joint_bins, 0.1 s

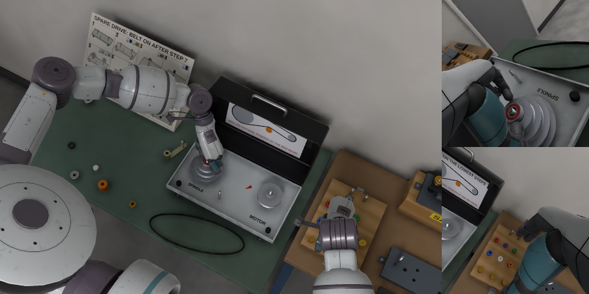R joints -7 74 19 125 61 -70 31, 520 -473 1116, 0 0 -100, 100 0 0, 119, tips 21 -14 152, 30 130 154, 6 130 155. L joints 87 24 -106 77 125 -57 -84, 633 -29 890, 0 0 -100, 50 87 0, 28, tips 24 -25 133, 24 -92 135, 9 -54 93. Torso joints 565. Base. Camera -144 -411 2537, 45 20 -87, 48 -88 5

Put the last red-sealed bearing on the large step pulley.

128 128 128 128 128 128 128 255 128 128 128 128 128 128 128 128 128 128 128 129 128 128 127 128 45 129 123 127 129 133 127 128 128 127 128 128 128 128
